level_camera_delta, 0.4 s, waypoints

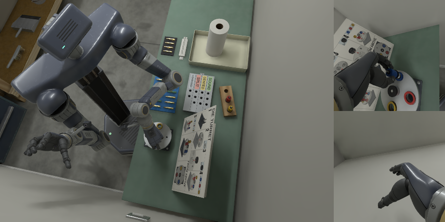R -386 655 91, 45 -50 -74, -40 -85 34, 96, tips 15 -12 123, 21 106 124, 4 106 125, -13 107 122, -28 104 102. L -139 1133 230, 0 100 -1, -48 0 88, 19, tips 15 -30 124, 24 -63 125, 6 -64 125, -10 -43 56, -22 -42 51. Base. Camera 1271, -6 94 34, 100 6 0

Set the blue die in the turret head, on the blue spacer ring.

R500500500t500500500r500500500 L501507500500500500485t501487496i499506498m500507497r500500500l501501501 B500500500
